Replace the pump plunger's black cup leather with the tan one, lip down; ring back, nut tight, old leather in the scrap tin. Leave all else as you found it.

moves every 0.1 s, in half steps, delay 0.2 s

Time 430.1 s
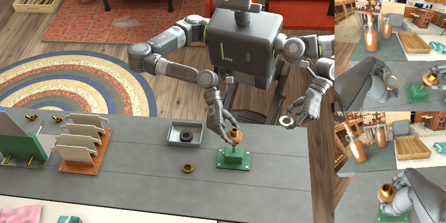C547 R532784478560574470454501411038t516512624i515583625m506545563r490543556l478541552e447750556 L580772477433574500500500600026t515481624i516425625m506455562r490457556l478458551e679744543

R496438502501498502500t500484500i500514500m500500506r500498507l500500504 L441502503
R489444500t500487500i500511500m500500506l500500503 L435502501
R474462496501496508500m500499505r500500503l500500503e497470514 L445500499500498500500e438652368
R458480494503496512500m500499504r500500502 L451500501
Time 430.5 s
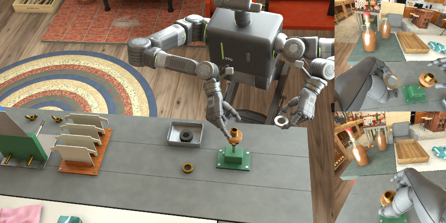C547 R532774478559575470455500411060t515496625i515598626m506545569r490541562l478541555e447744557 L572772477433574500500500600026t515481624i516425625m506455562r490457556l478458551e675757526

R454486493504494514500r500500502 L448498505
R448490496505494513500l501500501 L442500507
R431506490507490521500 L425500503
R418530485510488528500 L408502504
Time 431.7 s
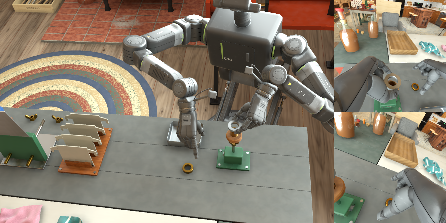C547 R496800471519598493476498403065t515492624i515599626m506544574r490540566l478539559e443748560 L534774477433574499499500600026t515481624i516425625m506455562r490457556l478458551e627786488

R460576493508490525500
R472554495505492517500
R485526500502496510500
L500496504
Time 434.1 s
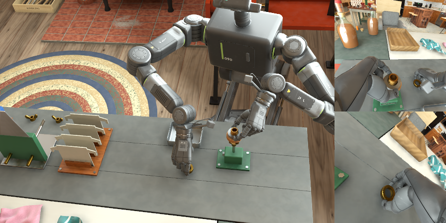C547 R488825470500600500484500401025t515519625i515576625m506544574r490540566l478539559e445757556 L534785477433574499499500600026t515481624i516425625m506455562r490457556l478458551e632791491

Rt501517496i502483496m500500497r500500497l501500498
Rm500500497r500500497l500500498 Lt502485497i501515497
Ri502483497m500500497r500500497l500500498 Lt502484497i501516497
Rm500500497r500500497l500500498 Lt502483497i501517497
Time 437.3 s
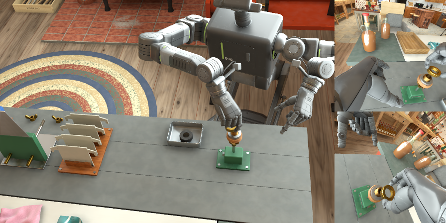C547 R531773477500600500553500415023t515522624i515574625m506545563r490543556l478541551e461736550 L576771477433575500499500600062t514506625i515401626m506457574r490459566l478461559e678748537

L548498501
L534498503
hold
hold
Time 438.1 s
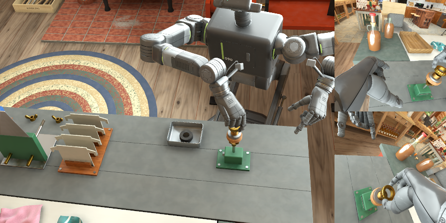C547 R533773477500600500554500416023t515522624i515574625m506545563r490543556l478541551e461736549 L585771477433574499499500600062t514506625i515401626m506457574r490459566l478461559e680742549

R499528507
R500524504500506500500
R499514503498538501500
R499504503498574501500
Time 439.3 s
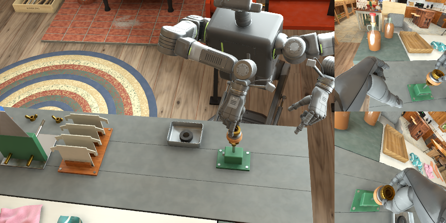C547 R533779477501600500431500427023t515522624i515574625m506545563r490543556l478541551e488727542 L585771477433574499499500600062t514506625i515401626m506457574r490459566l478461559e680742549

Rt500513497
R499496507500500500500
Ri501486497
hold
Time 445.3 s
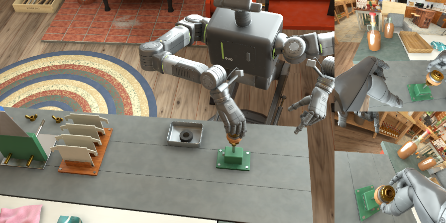C547 R533781477500600500554500416035t515512624i515580625m506544574r490541566l478539559e460744547 L585771477433574500499500600062t514506625i515401626m506457574r490459566l478461559e680742549

R498498505
hold
hold
hold
R527498493
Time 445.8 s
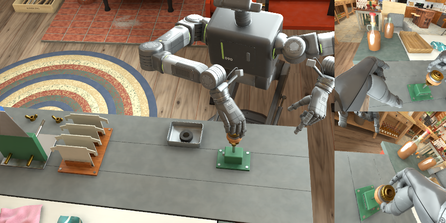C547 R533781478500600500554500416034t515513624i515580625m506544574r490541566l478539559e459744547 L585771477433574500499500600062t514506625i515401626m506457574r490459566l478461559e680742549

R553500482
R559500471
R541498459
R511498450t499509500
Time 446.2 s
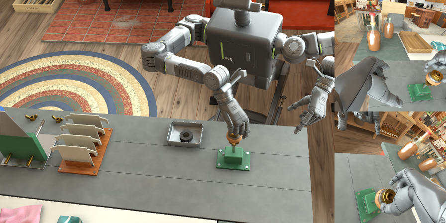C547 R541781475500600501555501416042t516506624i515580625m506544574r490541566l478539559e467744543 L585771477433574500499500600062t514506625i515401626m506457574r490459566l478461559e680742549

R484498446t496510500
R454498463t493509500
R435500486t490504500
R425500517t490498500
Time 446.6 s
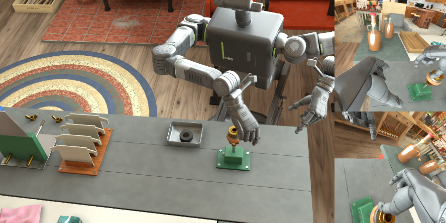C547 R541781465500600500554500416028t521519624i515580625m506544574r490541566l478539559e472745540 L586771477433574500499500600062t514506625i515401626m506457574r490459566l478461559e680742549

R431502542t492491500
R469500565t496486501
R513496571t501492500
R527496549t504497500
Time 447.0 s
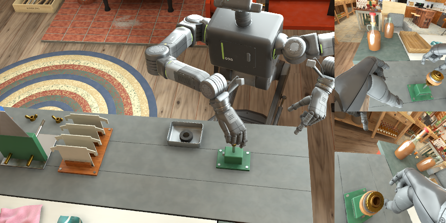C547 R529781471500600500554500416031t511516624i515580625m506544574r490541566l478539559e461746546 L584771477433574500499500600062t514506625i515401626m506457574r490459566l478461559e680742549

hold
hold
hold
hold
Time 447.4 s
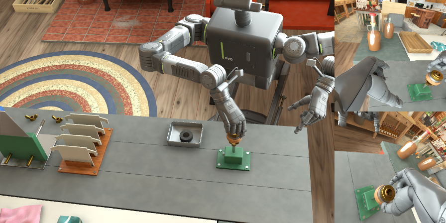C547 R533781477499600500554500416034t514513624i515580625m506544574r490541566l478539559e459745547 L585771477433574500499500600062t514506625i515401626m506457574r490459566l478461559e680742549

hold
Rt501503500i500497500
Rt501509500i500492500
Rt501505500i500490500
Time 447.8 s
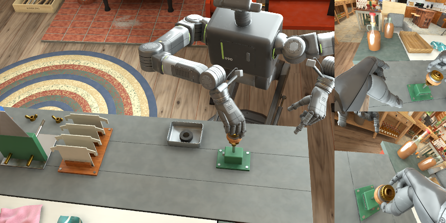C547 R533781477500600500554500416033t515514624i515580625m506544574r490541566l478539559e459745547 L585771477433574500499500600062t514506625i515401626m506457574r490459566l478461559e680742549

Rt500504500i500495500
Rt500505499i501494499
Rt501520496i502480495m500500498r500500498l501500498
Rt503534489i505467488m500500497r500500497
Rt503537487i505463486m500500497l501501497
R502496504499504498500t503537487i504463485m500500497r500500497
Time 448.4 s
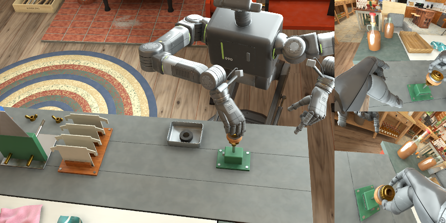C547 R533781477500600500554500416023t516521624i517573625m506544572r490541564l479539558e459745547 L585771477433574500499500600062t514506625i515401626m506457574r490459566l478461559e680742549

R502496506500532500500t503536487m500500497r500500497l500500498
R502496504500564500500t504534488i503466487m500500497r500500497l500500498
R499496503500584500500t506530491i504470490m500500497r500500497l500500498
R496496502497590499500t510526493i502474492m500500497l500501498
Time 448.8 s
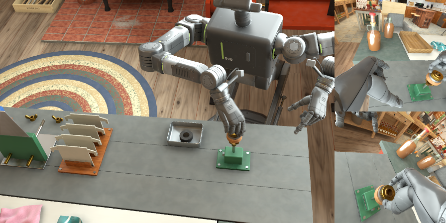C547 R533781477500600500543500410022t511522624i515572625m506544569r490541561l479540555e461741547 L585771477433574500499500600062t514506625i515401626m506457574r490459566l478461559e680742549

R496496502498590501500t513523495i501477494m500500497r500501497l500501498e563448489
R497496503500584500500t515520496i502480495m500500497l500501498
R497496503500558500500t516518497i501482496l500501498
Rt517517497i499483496m500501498r499501499
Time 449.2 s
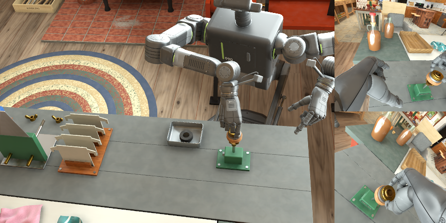C547 R533781477500600500486500401022t507522623i517572625m506544565r490541558l478541552e471732545 L585771477433574500499500600062t514506625i515401626m506457574r490459566l478461559e680743549

Ri498483496
Rt515518496i500484496r500501499
Rr500501499
Rt506509499i500492499
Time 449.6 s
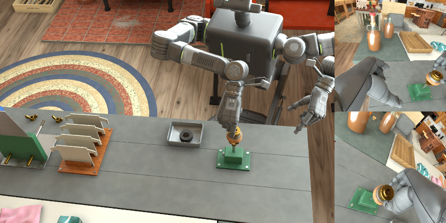C547 R532781477500600499468499405023t512521624i515572625m506545563r490542557l478542551e473731545 L584771477433574500499500600062t514506625i515401626m506457574r490459566l478461559e680742549

R508496503t499500500i501500500r500499500
Rt500499500i501501500
Rt501498500i500501500
R503496503t502498500i500501500
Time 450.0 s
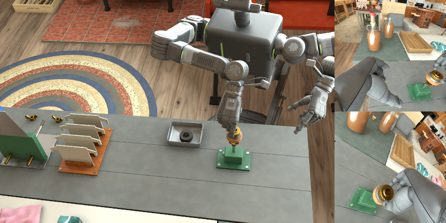C547 R533781477500600500468499405025t510519624i516574625m506545563r490542556l478542551e474731545 L585771477433574500499500600062t514506625i515401626m506457574r490459566l478461559e680742549

Rt501498500i500502500
R499484503t501492500i500508500m500499504r500499502l500499503
R499464503t502488500i500514500m500498507r500499506
R490446508498502496500t503484500i500516500m500498508r500499505l501498506
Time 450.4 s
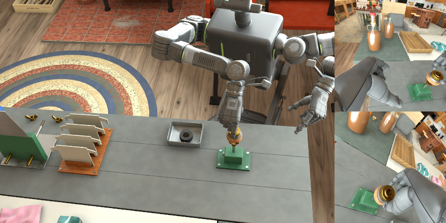C547 R533780477500600500468500405031t512516624i515578626m506545564r490541557l478541551e474731545 L585771477433574500499500600062t514506625i515401626m506457574r490459566l478461559e680742549

R475436517496504491500t502483500i500516500m500500506
R452444531492504482500m500501504r500500502l500500503
R433462541488506472500m500501503r500500502l500500502
R423484548487508469500r500500502l500500502
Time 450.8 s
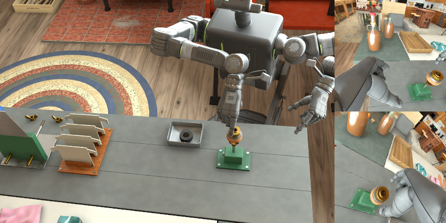C547 R529769480506600497466499406061t514496624i515599626m506543572r490540562l479540557e468727550 L585771477433574500499500600062t514506625i515401626m506457574r490459566l478461559e680742549

R419490549486508467500r500500502
R421490549487506469500r500500502
R421490551488506466500r500500502
R423492550489508468500
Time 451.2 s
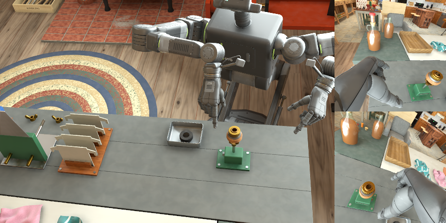C547 R514766489527595486461498408063t514494624i515599626m506544574r490540565l478540559e446733564 L585771477433574500499500600062t514506625i515401626m506457574r490459566l478461559e680743549

R423492550489508468500
R430492545488506472500e439544591
R443494535490506476500e457534577
R465496521494504485500
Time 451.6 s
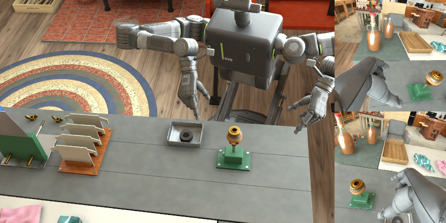C547 R502765497544587478457499410063t514494624i515599626m506544574r490540566l478540559e431743582 L585771477433574500499500600062t514506625i515401626m506457574r490459566l478461559e680742549

R485498511
hold
hold
hold
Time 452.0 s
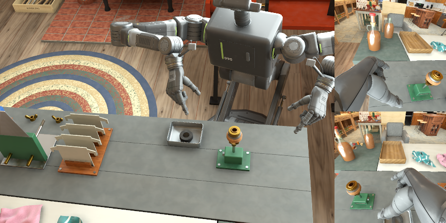C547 R496764500551582474455500411063t514494624i515599626m506544574r490540566l478540559e427746588 L585771477433574500499500600062t514506625i515401626m506457574r490459566l478461559e680742549

hold
hold
R498500501
R497500499
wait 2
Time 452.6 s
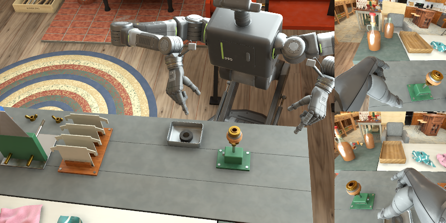C547 R496764500551582474455500411063t514494624i515599626m506544574r490540566l478540559e427746588 L585771477433574500499500600062t514506625i515401626m506457574r490459566l478461559e680742549

hold
hold
hold
hold
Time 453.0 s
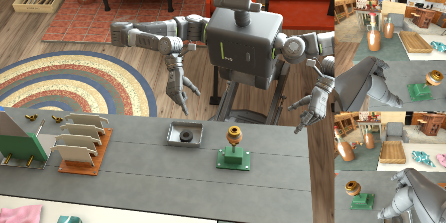C547 R496764500551582474455500411063t514494624i515599626m506544574r490540566l478540559e427746588 L585771477433574500499500600062t514506625i515401626m506457574r490459566l478461559e680742549

hold
hold
hold
hold
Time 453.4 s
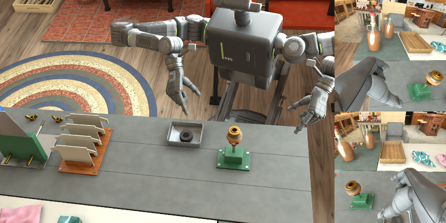C547 R496764500551582474455500411063t514494624i515599626m506544574r490540566l478540559e427746588 L585771477433574500499500600062t514506625i515401626m506457574r490459566l478461559e680742549

hold
hold
hold
hold
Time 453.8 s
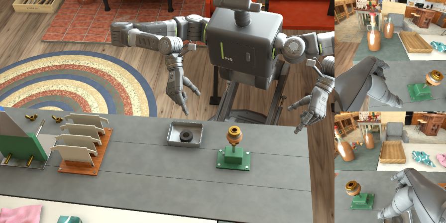C547 R496764500551582474455500411063t514494624i515599626m506544574r490540566l478540559e427746588 L585771477433574500499500600062t514506625i515401626m506457574r490459566l478461559e680742549

done
